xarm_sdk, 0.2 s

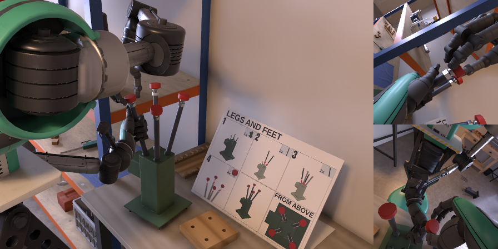R 420 81 392, 14 -14 -98, -96 21 -17, 28, tips 16 25 125, 24 68 125, 6 67 125, -10 40 66, -21 39 60. L 480 47 319, 94 -26 21, -28 -95 11, 0, tips 63 -98 78, 23 -43 56, 5 -45 53, -13 -44 53, -28 -41 61. Base. Camera -283 -741 897, 66 58 -48, 66 -75 1
right.set_servo_cartesian([419.6, 80.9, 391.9, -170.0, -6.1, -103.4])
right.set_gripper_position(246)
right.move_thumb(15.6, 24.8, 124.7)
right.move_index(23.6, 68.3, 125.2)
right.move_middle(6.2, 66.9, 125.0)
right.move_ring(-9.8, 40.1, 66.1)
right.move_little(-21.4, 39.2, 59.6)
left.set_servo_cartesian([480.4, 47.4, 319.3, 26.3, -76.2, 137.8])
left.set_gripper_position(0)
left.move_thumb(63.2, -97.9, 77.6)
left.move_index(22.6, -43.4, 56.5)
left.move_middle(5.0, -44.8, 53.3)
left.move_ring(-12.7, -43.9, 53.5)
left.move_little(-28.4, -41.2, 61.1)
base.move(0.0, 0.0, 0.0)

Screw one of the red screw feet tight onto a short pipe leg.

right.set_servo_cartesian([419.4, 80.1, 392.6, -168.7, -3.8, -117.6])
right.set_gripper_position(83)
right.move_thumb(16.6, 46.8, 117.7)
right.move_index(22.6, 59.3, 123.2)
right.move_middle(6.2, 58.9, 122.0)
right.move_ring(-9.8, 40.1, 63.1)
right.move_little(-21.4, 39.2, 57.6)
left.set_servo_cartesian([478.9, 45.0, 317.7, 29.0, -77.4, 135.4])
left.move_thumb(64.2, -95.7, 80.0)
left.move_index(22.8, -45.1, 56.3)
left.move_middle(5.0, -46.4, 52.7)
left.move_ring(-12.8, -45.2, 51.4)
left.move_little(-28.4, -41.5, 60.0)
